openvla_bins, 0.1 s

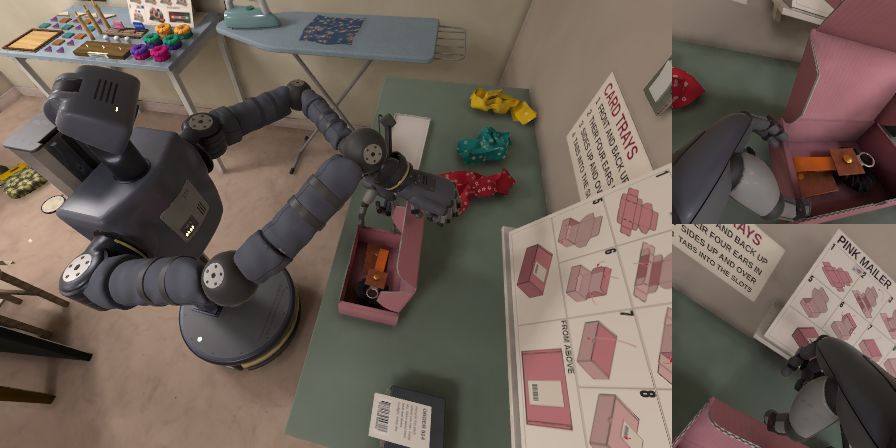R 201 -21 632, 27 54 80, 93 5 -35, 28, tips 15 17 124, 15 77 126, 7 43 74, -10 40 66, -21 39 59. L 116 2 861, -14 99 10, -99 -14 8, 74, tips 16 -2 125, 24 -91 125, 6 -91 125, -10 -41 66, -21 -39 60. Base. Camera 1605, -6 -56 -83

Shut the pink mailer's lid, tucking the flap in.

128 128 128 128 128 128 76 128 128 128 128 128 128 128 128 128 128 128 128 128 128 128 128 128 128 128 128 128 157 129 128 128 128 128 128 128 128 128 128 128 128 128 128 128 128 128 128
